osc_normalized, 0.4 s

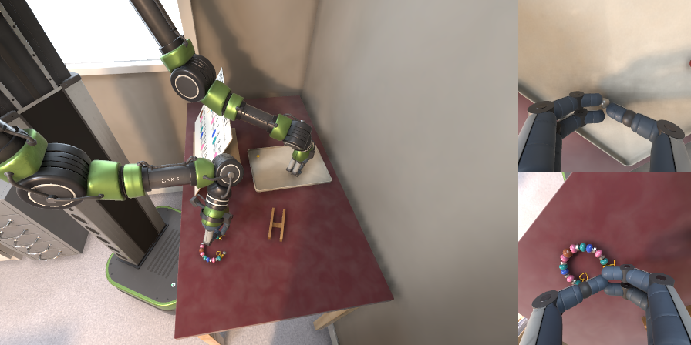R 412 -35 42, 0 -4 -100, 11 99 -4, 0, tips 0 -5 129, 12 5 130, -12 5 130. L 573 325 11, -2 -5 -100, 37 93 -5, 2, tips 0 11 128, 12 -11 131, -12 -6 129. Base. Camera 625 -303 732, -20 61 -77, 94 35 2

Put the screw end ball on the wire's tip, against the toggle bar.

[0.000, 0.000, 0.000, 0.000, 0.000, 0.000, 1.00, 0.000, 0.000, 0.000, 0.000, 0.000, 0.000, 0.000, 0.000, 0.000, 0.002, -0.001, 0.053, 0.000, 0.000, 0.000, 1.00, 0.000, 0.000, 0.000, 0.000, 0.000, 0.000, 0.000, 0.000, 0.000, 0.000, 0.000, 0.000]
